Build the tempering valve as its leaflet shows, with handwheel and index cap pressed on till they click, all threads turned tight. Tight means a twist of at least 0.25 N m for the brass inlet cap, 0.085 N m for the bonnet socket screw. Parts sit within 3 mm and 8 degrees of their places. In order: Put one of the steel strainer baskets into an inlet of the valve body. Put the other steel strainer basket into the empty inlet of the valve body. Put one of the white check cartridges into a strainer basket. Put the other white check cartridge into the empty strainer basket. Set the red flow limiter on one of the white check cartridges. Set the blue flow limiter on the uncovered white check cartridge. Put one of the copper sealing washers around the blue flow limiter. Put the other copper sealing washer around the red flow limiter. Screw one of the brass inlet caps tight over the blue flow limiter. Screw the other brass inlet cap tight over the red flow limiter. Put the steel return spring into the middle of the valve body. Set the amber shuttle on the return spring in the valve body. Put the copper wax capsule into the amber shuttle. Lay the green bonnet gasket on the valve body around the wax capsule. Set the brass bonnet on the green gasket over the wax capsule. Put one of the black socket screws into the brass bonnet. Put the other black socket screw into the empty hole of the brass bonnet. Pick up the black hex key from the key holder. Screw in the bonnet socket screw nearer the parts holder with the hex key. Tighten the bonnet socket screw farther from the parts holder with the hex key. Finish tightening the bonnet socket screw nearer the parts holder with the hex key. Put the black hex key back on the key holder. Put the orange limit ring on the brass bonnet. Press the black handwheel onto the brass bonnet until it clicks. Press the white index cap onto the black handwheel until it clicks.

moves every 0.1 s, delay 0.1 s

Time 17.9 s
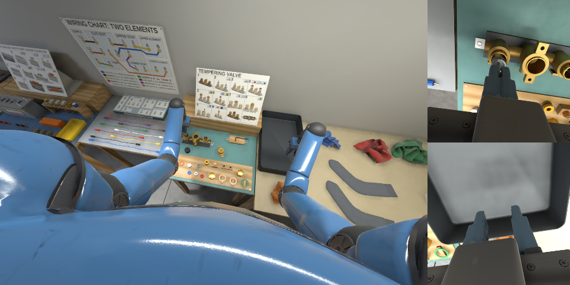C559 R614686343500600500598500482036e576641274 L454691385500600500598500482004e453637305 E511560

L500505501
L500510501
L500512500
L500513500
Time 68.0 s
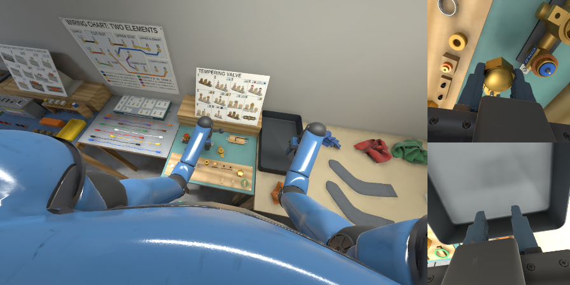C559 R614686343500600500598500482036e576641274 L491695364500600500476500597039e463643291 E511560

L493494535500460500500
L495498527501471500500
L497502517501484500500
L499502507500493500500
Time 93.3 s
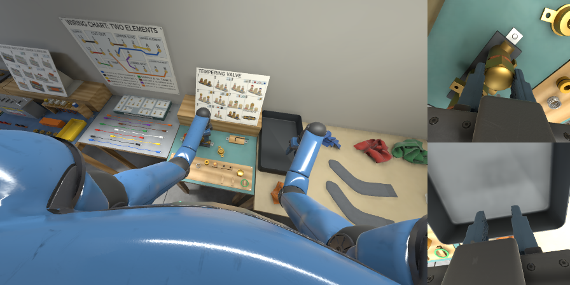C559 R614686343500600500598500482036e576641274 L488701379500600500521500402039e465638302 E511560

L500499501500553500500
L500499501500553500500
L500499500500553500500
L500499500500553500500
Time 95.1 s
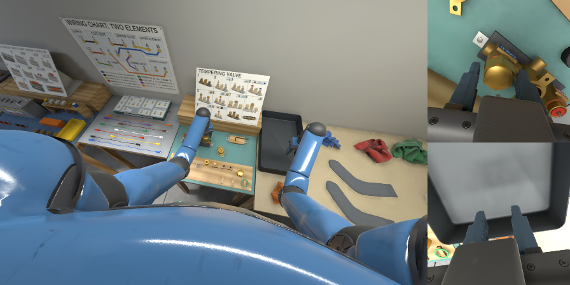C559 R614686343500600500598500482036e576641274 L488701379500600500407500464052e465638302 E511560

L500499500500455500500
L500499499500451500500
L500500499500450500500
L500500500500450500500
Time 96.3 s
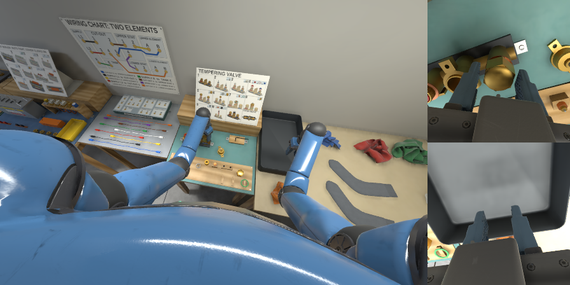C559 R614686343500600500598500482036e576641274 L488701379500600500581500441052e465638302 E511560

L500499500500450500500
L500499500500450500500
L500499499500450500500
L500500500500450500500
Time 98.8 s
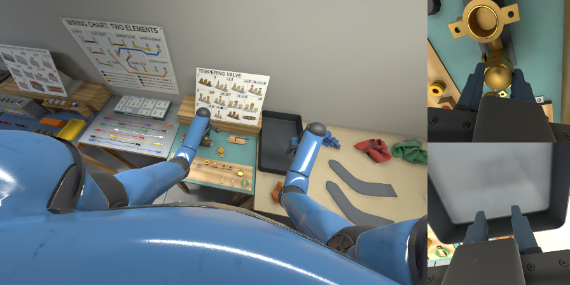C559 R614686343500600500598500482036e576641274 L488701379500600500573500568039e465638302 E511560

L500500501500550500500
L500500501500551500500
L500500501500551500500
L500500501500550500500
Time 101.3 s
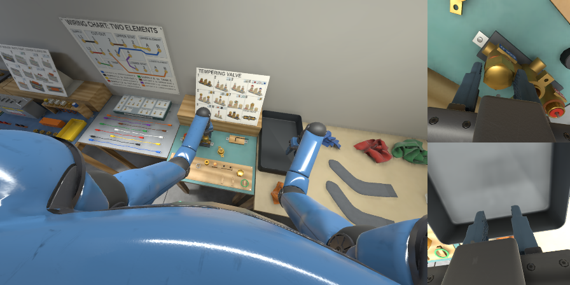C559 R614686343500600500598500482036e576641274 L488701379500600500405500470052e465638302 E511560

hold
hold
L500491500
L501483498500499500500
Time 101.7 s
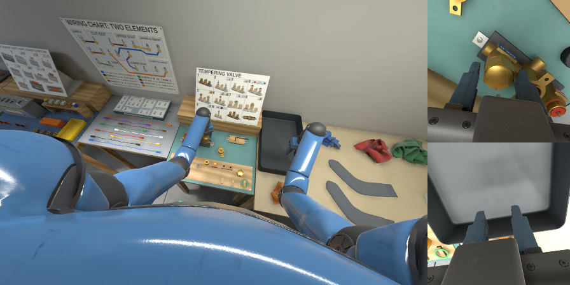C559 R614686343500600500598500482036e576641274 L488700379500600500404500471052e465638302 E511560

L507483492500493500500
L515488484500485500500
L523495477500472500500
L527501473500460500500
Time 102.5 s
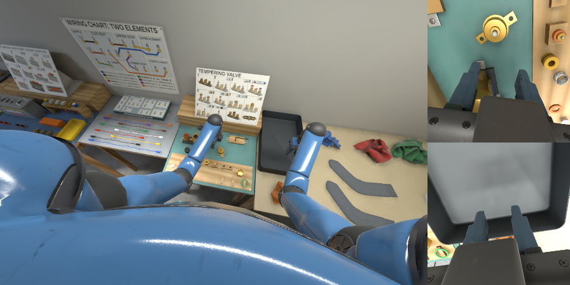C559 R614686343500600500598500482036e576641274 L505696362500600501459501409052e468642291 E511560

L526507473499454500500
L526507473500454499500
L526507473500454499500
L526507474500454500500
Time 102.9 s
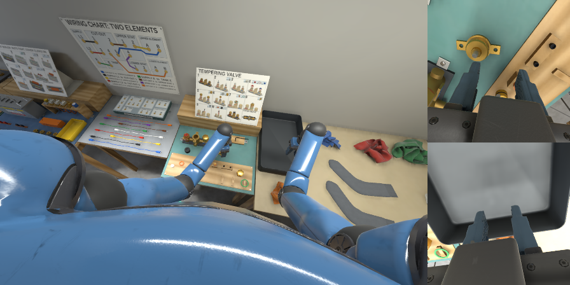C559 R614686343500600500598500482036e576641274 L517699350500600501528501404052e470644285 E511560

L526507474500454500500
L526507473500454499500
L527507473499453499500
L527507473499453499500
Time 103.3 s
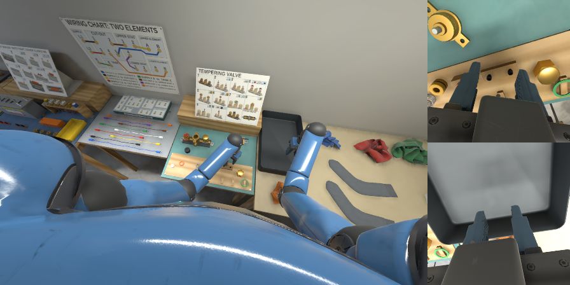C559 R614686343500600500598500482036e576641274 L528703338500600501583501444052e472645281 E511560

L528507472500454499500
L527508472500457500500
L523506477500466500500
L516504483500476499500
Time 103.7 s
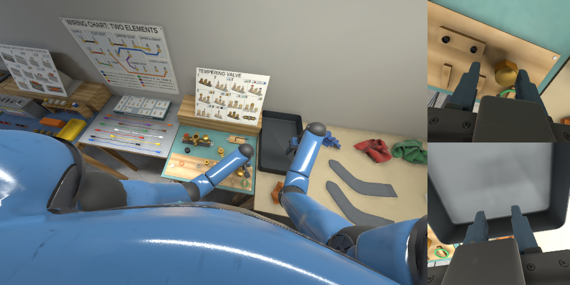C559 R614686343500600500598500482036e576641274 L540706326500600501600500507052e476645278 E511560

L508502491500488499500
hold
hold
L500500500499500500500
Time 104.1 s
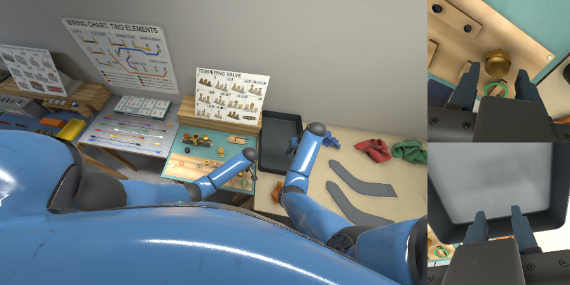C559 R614686343500600500598500482036e576641274 L543707323500600501598500522052e478644277 E511560

L500500500
hold
L500501500
L499510499
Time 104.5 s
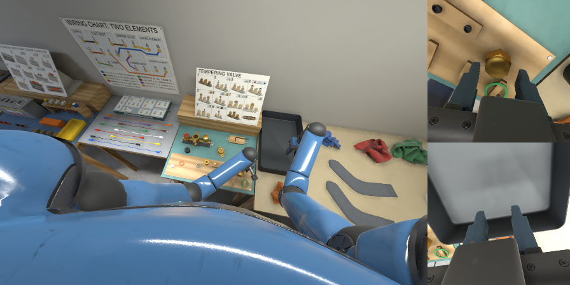C559 R614686343500600500598500482036e576641274 L543707323500600500597500522052e478644277 E511560

L499520499
L499520499
L500514499
hold
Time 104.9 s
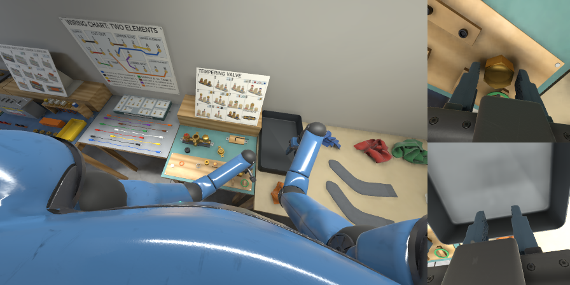C559 R614686343500600500598500482036e576641274 L543714323500600500597500522052e478644277 E511560

L500501500
hold
L500500500500500500478
hold
hold
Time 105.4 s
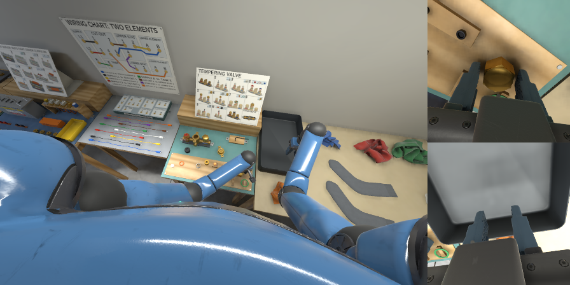C559 R614686343500600500598500482036e576641274 L543716323500600500597500522049e479644277 E511560

hold
hold
hold
L497491502
L493482505500498500500
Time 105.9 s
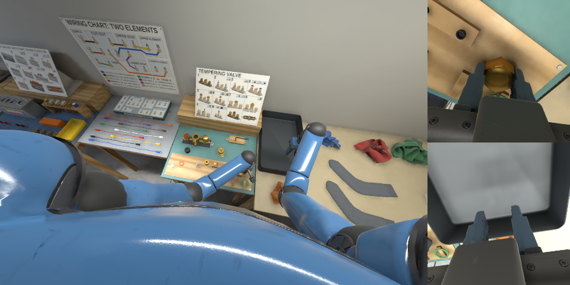C559 R614686343500600500598500482036e576641274 L543715323500600500598500522039e478644277 E511560

L481479513500488500500
L468481522500477500500
L460484528500471500500
L457487530500467500500
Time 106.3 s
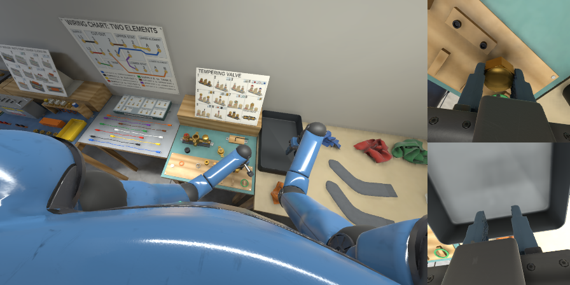C559 R614686343500600500598500482036e576641274 L535708328500600500592500539039e473645277 E511560

L456489531501465500500
L456490531500465501500
L457490531500464501500
L457490531500463501500
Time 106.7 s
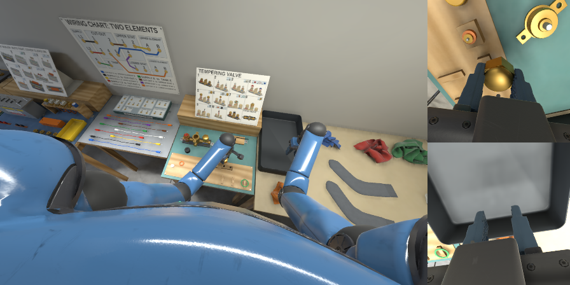C559 R614686343500600500598500482036e576641274 L516703342501600500560500580039e467647278 E511560

L456490531500464500500
L456489531501464500500
L456489531501463501500
L456490531500463501500
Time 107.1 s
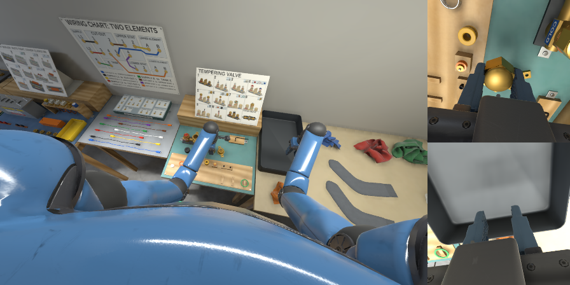C559 R614686343500600500598500482036e576641274 L497698355501600500509500600039e463646283 E511560

L457491531500464500500
L457493531500465500500
L456494531500465501500
L456496531500466501500
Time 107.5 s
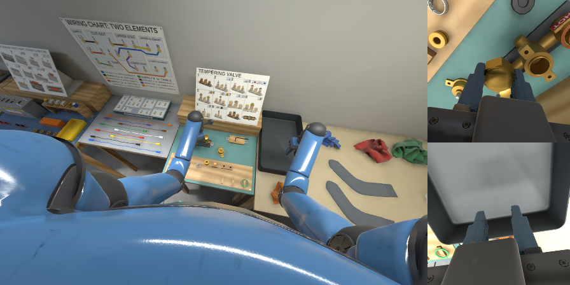C559 R614686343500600500598500482036e576641274 L475694371501600500448501586039e458643294 E511560

L459497529501468500500
L462497526501472500500
L473500519500481501500
L484503511500490501500
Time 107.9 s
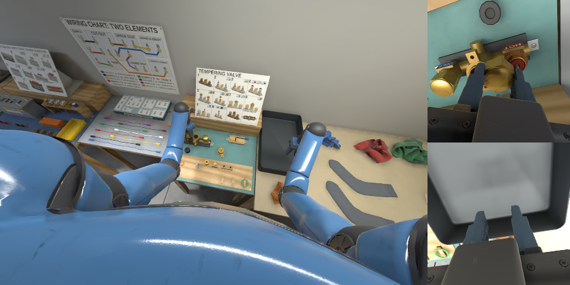C559 R614686343500600500598500482036e576641274 L459694381501600500418500557039e454639302 E511560

L493502505501496500500
hold
L501499499500500500500
hold
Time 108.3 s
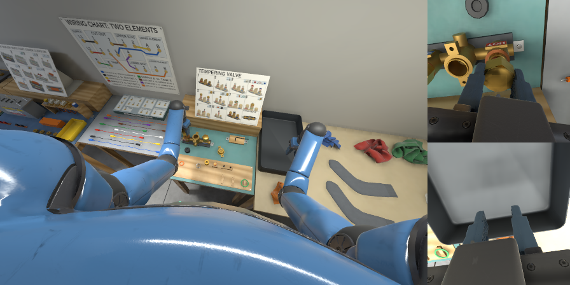C559 R614686343500600500598500482036e576641274 L454694385500600501413500549039e452638304 E511560

L500500500
L500504500
L501508499
L501509499
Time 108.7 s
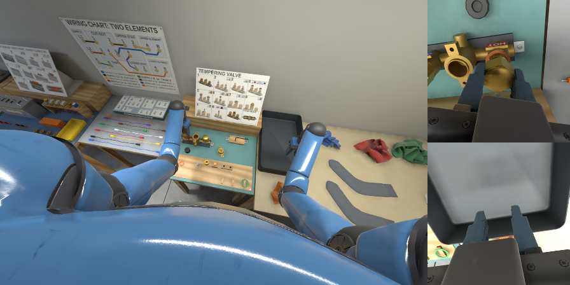C559 R614686343500600500598500482036e576641274 L454695385500600500413500549039e452638305 E511560

L501509500
L500509500
L500507500500504500500
L501503500500522500500
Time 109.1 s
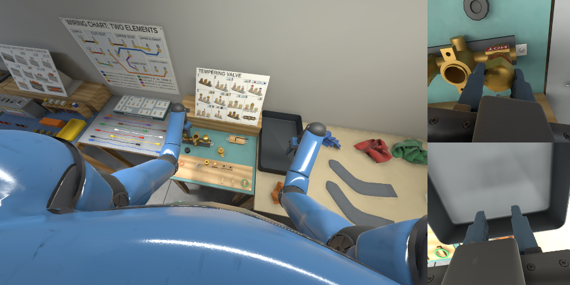C559 R614686343500600500598500482036e576641274 L454700385500600500413500549039e453638305 E511560

L500502499500542500500
L500502499500551500500
L500502499500553500500
L501502499501553500500
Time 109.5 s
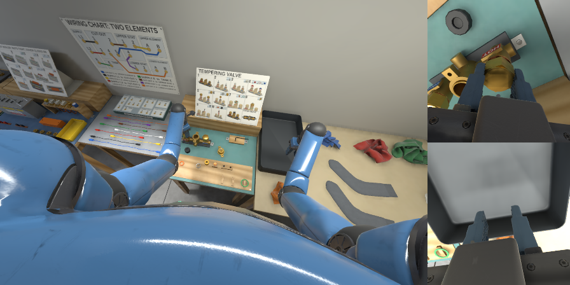C559 R614686343500600500598500482036e576641274 L454700385500600500449500586039e453637305 E511560

L501502499501553500500
L501502500501554500500
L501502500501553500500
L501502500501553500500
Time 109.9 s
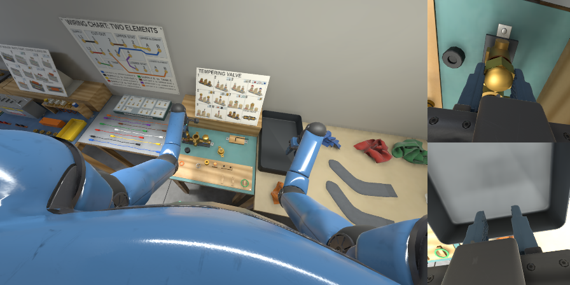C559 R614686343500600500598500482036e576641274 L455700385500600500535500594039e453637305 E511560

L501501499501554500500
L501501499501554500500
L501501499501553500500
L501501499501553500500
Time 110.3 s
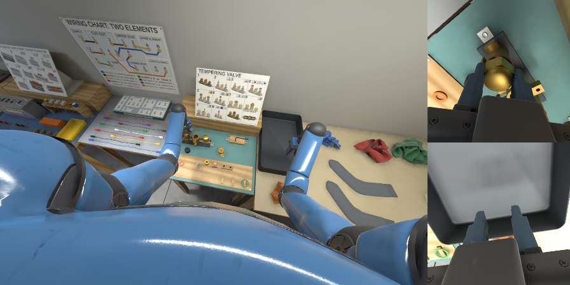C559 R614686343500600500598500482036e576641274 L455700385500600500587500549039e453637305 E511560

L501501499500553500500
L501501499500553500500
L501501499500553500500
L501501499500554500500
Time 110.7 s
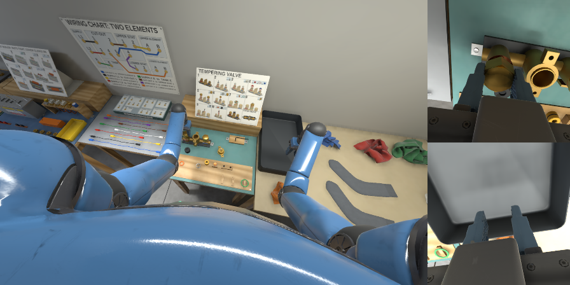C559 R614686343500600500598500482036e576641274 L455700385500600500596500472039e453637305 E511560

L501501499500554500500
L501501499500553500500
L501501499500553500500
L501501499500553500500
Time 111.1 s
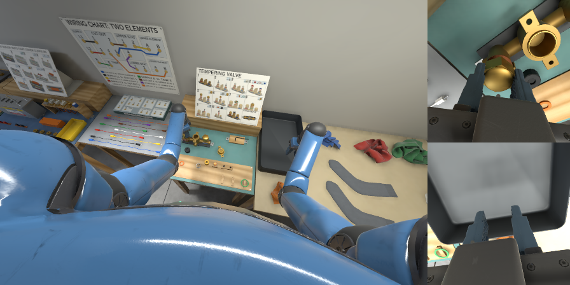C559 R614686343500600500598500482036e576641274 L455701385500600500537500407039e453638305 E511560

L501501499500554500500
L501501499500553500500
L500501499500553500500
L500501499500553500500
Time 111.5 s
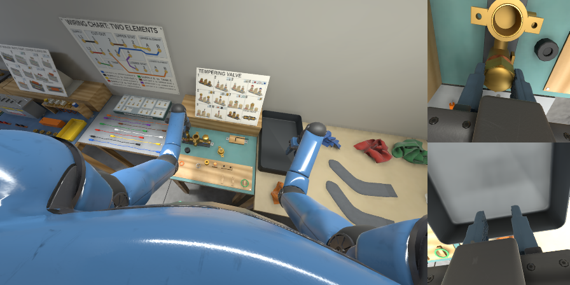C559 R614686343500600500598500482036e576641274 L455701385500600500469500405039e453638305 E511560

L501501499500549500500
L501501500500531500500
L501501500500511500500
hold
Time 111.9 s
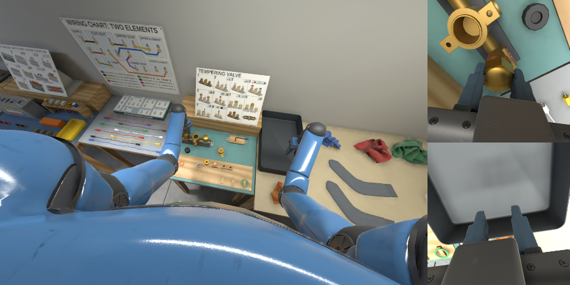C559 R614686343500600500598500482036e576641274 L455701385500600500416500445039e453638305 E511560

hold
L501501499500500500514
hold
hold
hold
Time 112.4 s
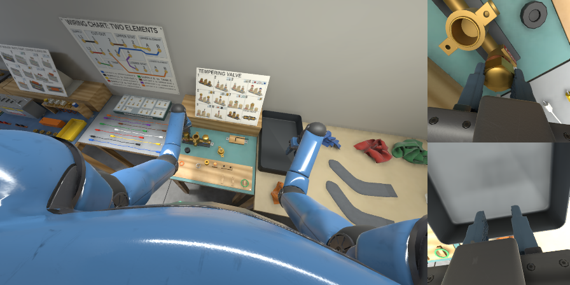C559 R614686343500600500598500482036e576641274 L455701385500600500416500446041e453638305 E511560

L500500500
hold
L499499500500488500500
L499499500500466500500
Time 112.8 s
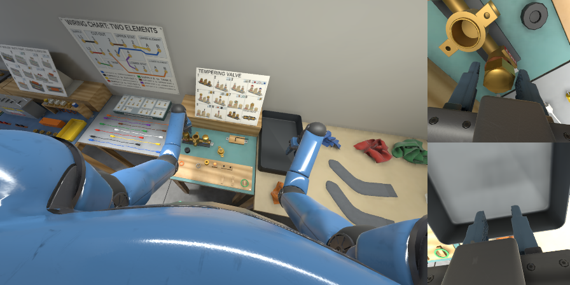C559 R614686343500600500598500482036e576641274 L455701384500600500420500440053e453638305 E511560

L500500500500452500500
L500500500500448500500
L500500500500447500500
L500499500500447500500
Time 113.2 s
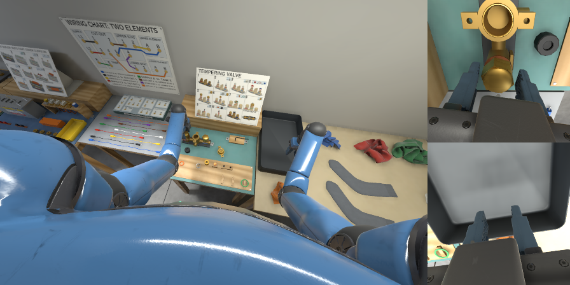C559 R614686343500600500598500482036e576641274 L455701385500600500474500404053e453638305 E511560

L500499500500447500500
L500500500500447500500
L500500500500447500500
L500500500500447500500
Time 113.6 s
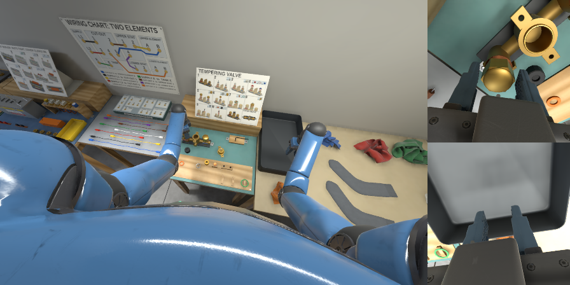C559 R614686343500600500598500482036e576641274 L455701385500600500560500420053e453637305 E511560

L500499499500447500500
L500500499500447500500
L500500500500447499500
L500500500500447499500
